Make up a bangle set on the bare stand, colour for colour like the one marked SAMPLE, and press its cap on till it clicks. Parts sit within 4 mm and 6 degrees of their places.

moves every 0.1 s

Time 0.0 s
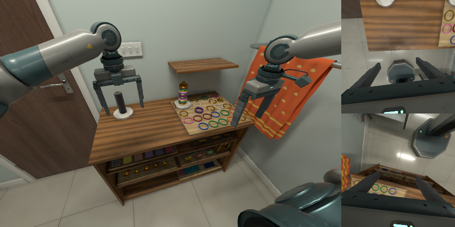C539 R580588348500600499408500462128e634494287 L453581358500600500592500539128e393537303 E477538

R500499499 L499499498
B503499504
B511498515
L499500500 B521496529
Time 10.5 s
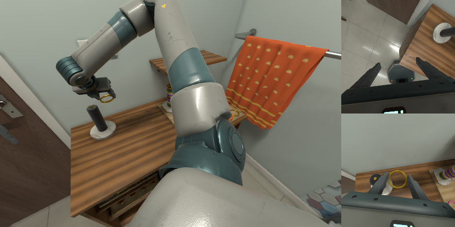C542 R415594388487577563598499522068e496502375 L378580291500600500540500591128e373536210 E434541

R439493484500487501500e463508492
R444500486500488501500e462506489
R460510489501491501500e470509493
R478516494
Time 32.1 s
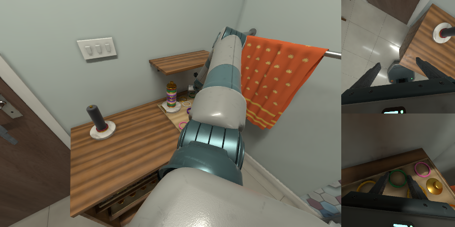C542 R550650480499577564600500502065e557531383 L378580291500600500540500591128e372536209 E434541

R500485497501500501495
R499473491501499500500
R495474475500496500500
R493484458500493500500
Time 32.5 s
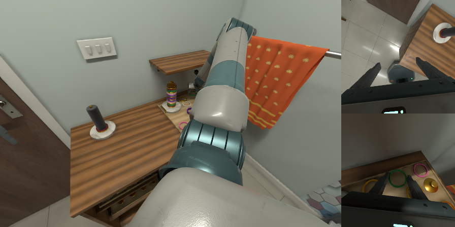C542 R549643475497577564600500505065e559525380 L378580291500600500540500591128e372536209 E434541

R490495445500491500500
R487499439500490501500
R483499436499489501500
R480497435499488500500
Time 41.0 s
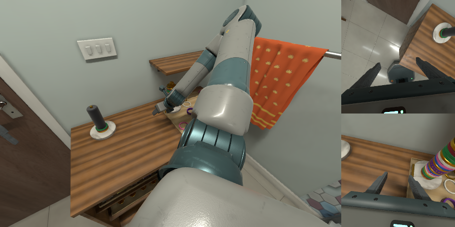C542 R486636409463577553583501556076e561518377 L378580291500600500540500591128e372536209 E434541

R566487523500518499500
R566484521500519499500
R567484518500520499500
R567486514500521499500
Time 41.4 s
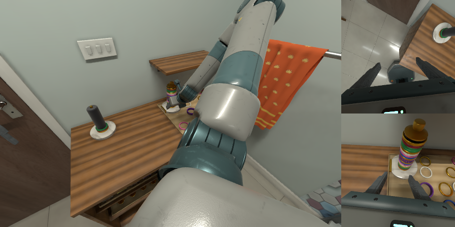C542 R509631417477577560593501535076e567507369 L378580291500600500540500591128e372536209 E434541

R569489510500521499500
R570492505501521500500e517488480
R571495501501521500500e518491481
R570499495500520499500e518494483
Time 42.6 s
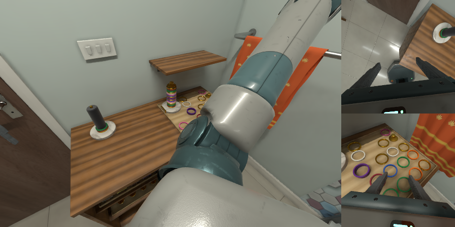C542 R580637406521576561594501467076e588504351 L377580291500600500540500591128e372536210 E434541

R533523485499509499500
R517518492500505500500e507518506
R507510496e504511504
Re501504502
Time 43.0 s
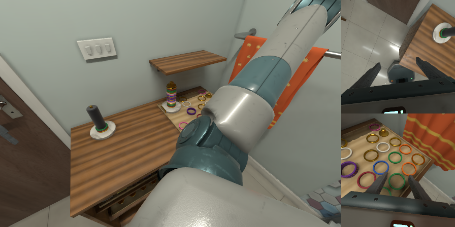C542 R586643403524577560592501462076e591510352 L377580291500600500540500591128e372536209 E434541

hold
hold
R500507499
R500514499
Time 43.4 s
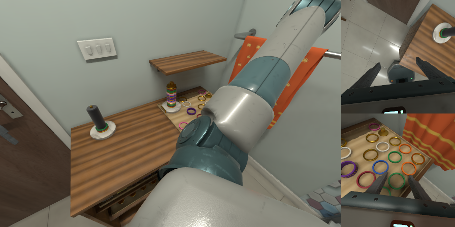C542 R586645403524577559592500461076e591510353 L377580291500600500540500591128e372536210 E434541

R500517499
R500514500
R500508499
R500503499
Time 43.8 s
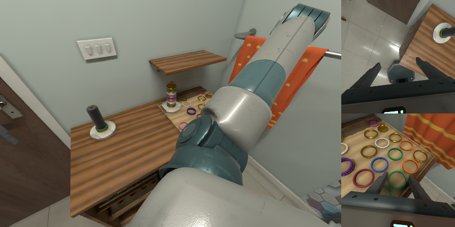C542 R586650403524577559592501461076e591516356 L377580291500600500540500591128e372536209 E434541

hold
R501499499500500500484
hold
hold
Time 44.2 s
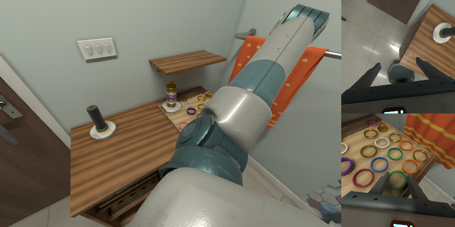C542 R586650403524577559592500461065e591516356 L377580291500600500540500591128e372536210 E434541

R500499499
R500497499
R498485500
R493472502500498500500e497476488
R476468509500493500500e491474491
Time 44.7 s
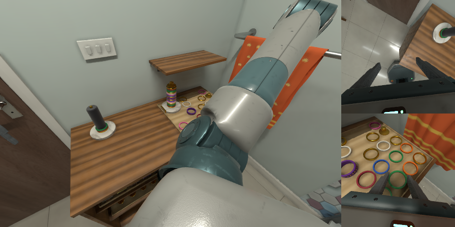C542 R584644404524577559593500463065e590512354 L377580291500600500540500591128e372537209 E434541

R457473516500488500500e486481500
R444479522500485500500e482487508
R439481524500484500500
R438481522501484500500
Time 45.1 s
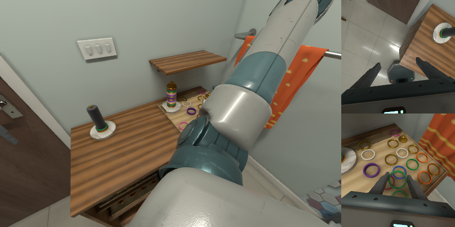C542 R565636412514577562598499479065e584505355 L377580291500600500540500591128e372536210 E434541

R438479519501484501500
R437478516501484501500
R437477513500484501500
R436477510500484501500e480489507
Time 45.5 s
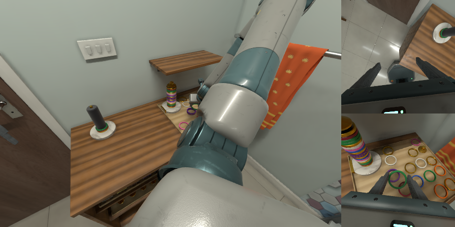C542 R542629418501577564600500499065e576501359 L378580291500600500540500591128e372536210 E434541

R436476507501485501500e479489506
R437476504501486501500e478489506
R437475501501486501500e475487506
R437474498500486500500e473485505
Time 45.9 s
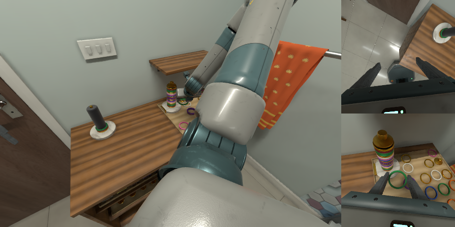C542 R520621420490577563599500516065e568496361 L378580291500600500540500591128e372536209 E434541

R437473495500487500500
R438473492500488501500
R439472490500488501500
R439473487500488501500
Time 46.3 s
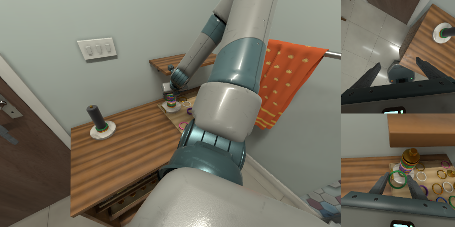C542 R497612417481577561595500530065e557490361 L378580291500600500540500591128e372536209 E434541

R438474485500488501500
R438477484500488501500
R438478483500488501500e467490500
R438480482500488501500e478500506
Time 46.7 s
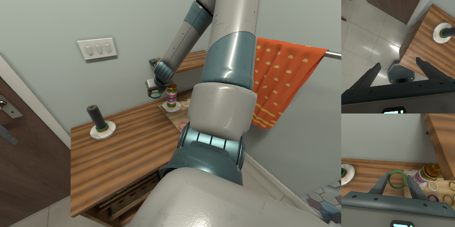C542 R475604412472577558590500543065e544483360 L378580291500600500540500591128e372536210 E434541

R437482480500488501500e487510512
R437484479500488501500e487514516
R437485479500488501500e484516518
R437487478500488501500e475512516
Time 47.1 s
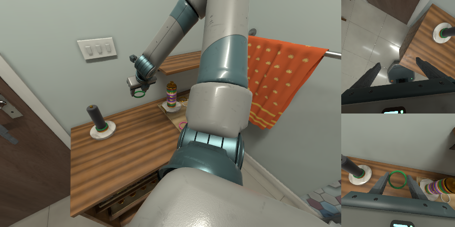C542 R452598405464577553583500556065e538486364 L378580291500600500540500591128e372536210 E434541

R437489477500487501500e472514517
R437490475500487501500e466511513
R438492475500488501500e466515515
R438494474500488501500e461513512
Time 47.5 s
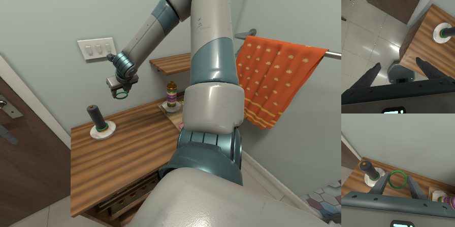C542 R430596397457577547574500567065e526489369 L378580291500600500540500591128e373536210 E434541

R438495474500488501500e461516513
R438496473500487501500e460519512
R438497473500487501500e460521511
R441501474500488501500e460524512
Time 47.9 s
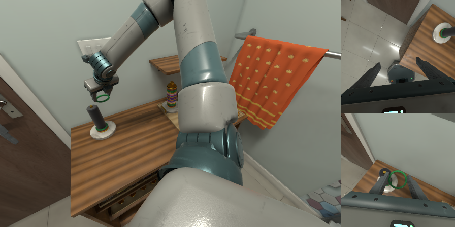C542 R407595388451577540563500578065e512494372 L378580291500600500540500591128e373536210 E434541

R447505477500489501500e462526512
R463512483e472530514
R479517490500495501500e481527512
R492514496
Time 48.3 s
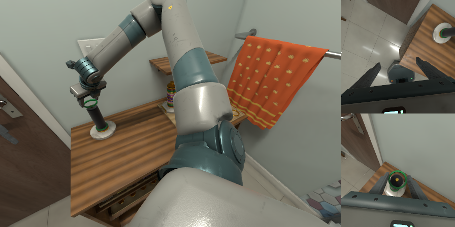C542 R395600383447577536556500583065e502503376 L378580291500600500540500591128e373536210 E434541

R498506498500499501500
hold
hold
hold
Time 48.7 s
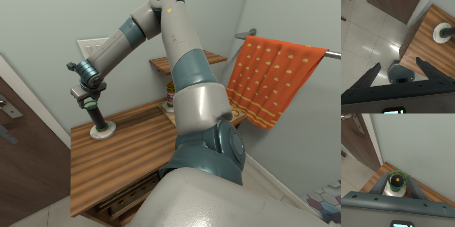C542 R394600383447577536556500583065e501505378 L378580291500600500540500591128e373536210 E434541

R501505499
R501510499
R501515499
R501519499
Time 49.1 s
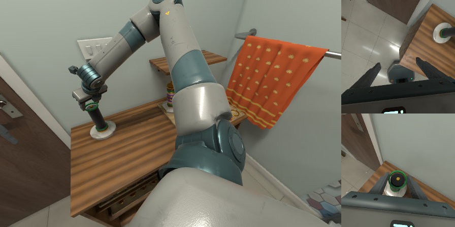C542 R394605383447577536556500583065e500506378 L378580291500600500540500591128e373536210 E434541

R501531499
R501544499
R501554499e481540513
R501558499e480545513
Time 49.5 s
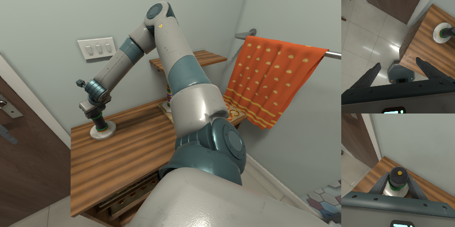C542 R394621383447577536556500583065e495515381 L378580291500600500540500591128e373536210 E434541

R501555498e481545511
R501549498
R501536498
R501524498500500501523
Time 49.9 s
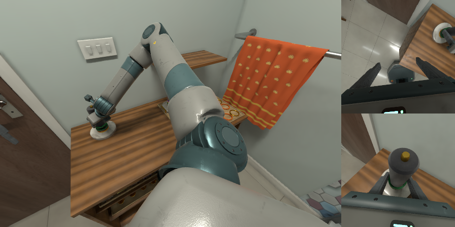C542 R395638383447577536556500583065e490529384 L378580291500600500540500591128e373536209 E434541

R500511499
R501504499
hold
hold
hold
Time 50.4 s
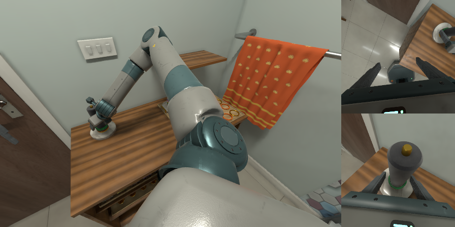C542 R394640383446576536556501583088e489532385 L378580291500600500540500591128e373536209 E434541

R511493491e500489497
R523486484e507482497
R537477476e520480500
R546475475e533484505
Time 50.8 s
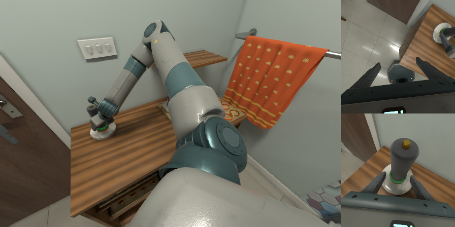C542 R401636378446576536556501583088e493527385 L378580291500600500540500591128e373536209 E434541

R554478486e548492509
R557485503500501499500e560500511
R558492519
R556497527500501499492
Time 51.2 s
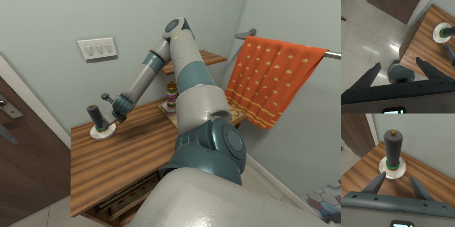C542 R420630378447576536556500583088e514526388 L378580291500600500540500591128e373536210 E434541

R549500526
R541501522e561523501
R535501519501502500500e558530500
R532501517e551528497
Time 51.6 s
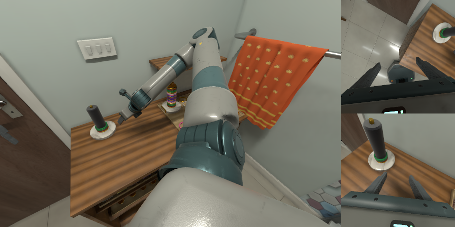C542 R436631386447577536557500582080e539534389 L378580291500600500540500591128e372536209 E434541

R529502514e539512495
R527502512e524491493
R527501512e512475491
R529500513e508466490
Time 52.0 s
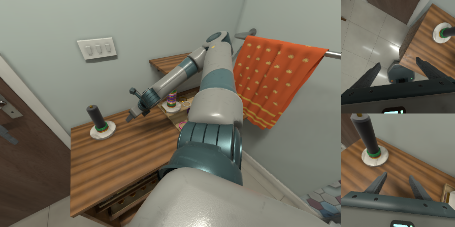C542 R445632391447576537557500582080e550534386 L378580291500600500540500591128e372536209 E434541

R539502516500501499500e507458486
R551504521e514459482
R560505523
R563506523500501500500
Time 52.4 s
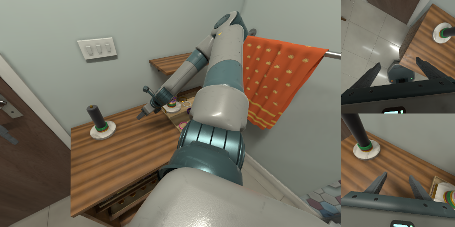C542 R461633398447576537558500582080e556520380 L378580291500600500540500591128e372536209 E434541

R564507521500502499500
R565509519
R565509518
R564509517
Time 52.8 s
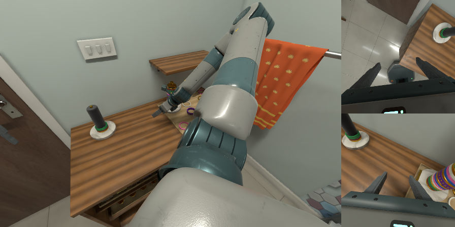C542 R484636406448576538559500581080e570516372 L378580291500600500540500591128e372536209 E434541

R564509517
R564509519500501500500
R562509522500502500500
R560509527
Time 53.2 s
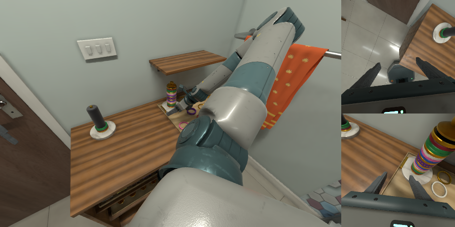C542 R506639413447576538560501580080e586520362 L378580291500600500540500591128e372536209 E434541

R555507534500502499500
R551505541
R542502549500502499500
R533500555500503499500
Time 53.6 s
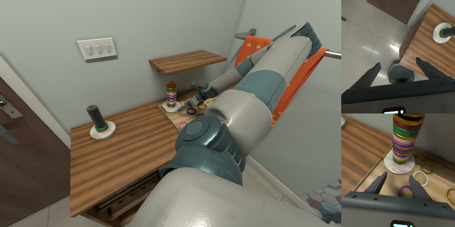C542 R524642427448576539561501579080e596528356 L377580291500600500540500591128e372536210 E434541

R522497560
R512495563500503499500
R502493564501503500500
R495492562501503500500
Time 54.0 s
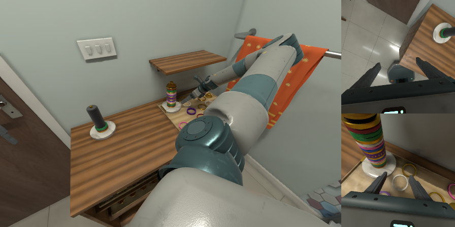C542 R530641449450577540563501578080e592535363 L377580291500600500540500591128e372536209 E434541

R492500551501503500500
R492508537
R494510520
hold
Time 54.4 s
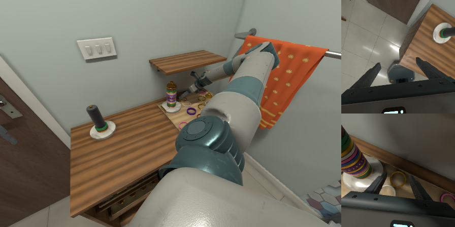C542 R527643464451577541565501576080e585542370 L378580291500600500540500591128e372536209 E434541

R500500501
hold
hold
R499501500
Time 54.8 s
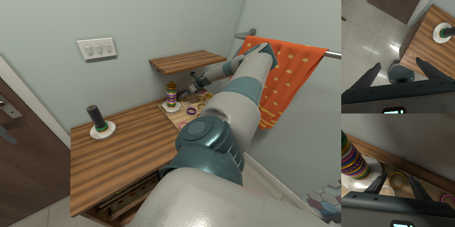C542 R527643465451577542565500576080e584542371 L377580291500600500540500591128e372536209 E434541

R498504501
R498510501
R499514500
R500514499
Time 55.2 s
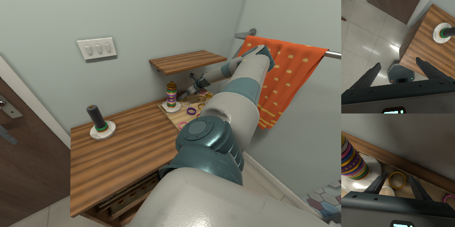C542 R526646466451577542565500576080e583545372 L377580291500600500540500591128e372536209 E434541

R500511499
hold
hold
R501499499
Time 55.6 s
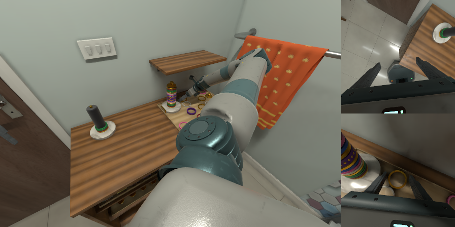C542 R526650466451577542565500576080e583547373 L378580291500600500540500591128e372536209 E434541

R501499499500500500481
hold
hold
hold
R500496498
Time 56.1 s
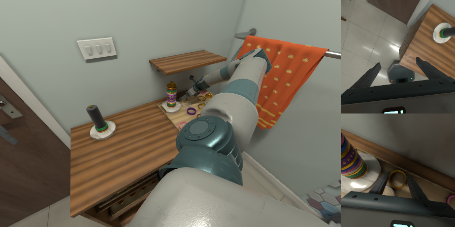C542 R526650466451577542565500576065e583547373 L377580291500600500540500591128e372536209 E434541

R500485496500500500495
R502473490500499500500
R504473471500496500500
R505480451500492500500
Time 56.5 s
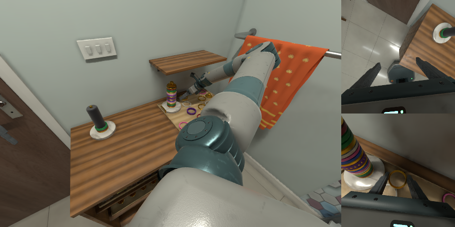C542 R527643460450577541563500577065e586541370 L378580291500600500540500591128e372536209 E434541

R505487437500490500500
R503489433500490501500
R497489433500490501500
R491487434499490501500
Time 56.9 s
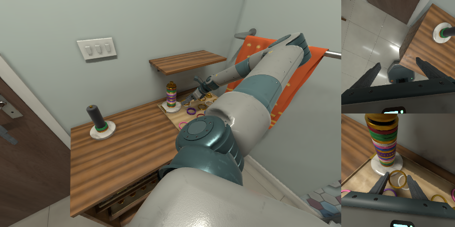C542 R527639437446576535554499584065e596533358 L377580291500600500540500591128e372536209 E434541

R483484436499491500500
R476481439499492500500
R468478444499494500500
R462475451499495501500
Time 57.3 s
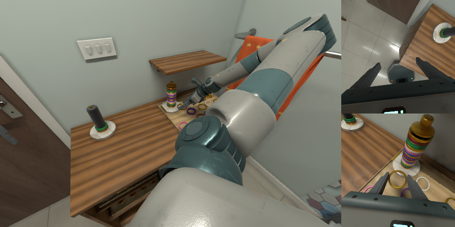C542 R518632417444577530547500588065e598522352 L377580291500600500540500591128e372536210 E434541

R456473458
R451472465
R447471472
R445471478500500501500
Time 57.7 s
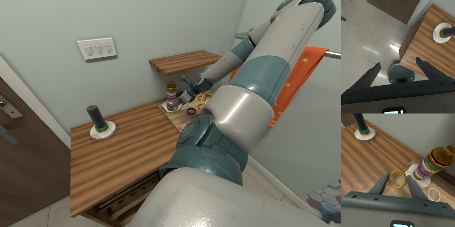C542 R500622405443577529545500589065e587507354 L377580291500600500540500591128e372536210 E434541

R443471483500501501500
R443471485500502501500
R442472486500503501500e443469513
R441474486
